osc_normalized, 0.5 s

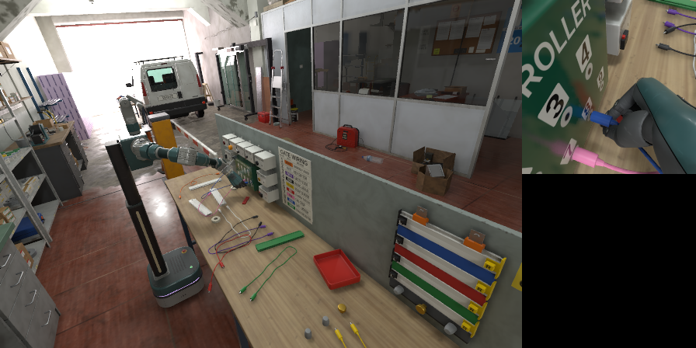R 597 -373 942, 55 17 -82, 0 -98 -20, 0, tips 9 44 124, 18 51 125, 6 45 62, -10 43 56, -22 42 51. Base. Camera -4 -1808 1763, 41 80 -44, 86 -50 -11

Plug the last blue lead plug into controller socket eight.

[-0.048, -0.003, -0.022, -0.008, 0.013, -0.010, 1.00, 0.000, 0.000, 0.000, 0.000, 0.000, 0.000, 0.000, 0.000, 0.000, 0.000, 0.000, 0.000, 0.000, 0.000, 0.000, 0.001, 0.000, 0.002]
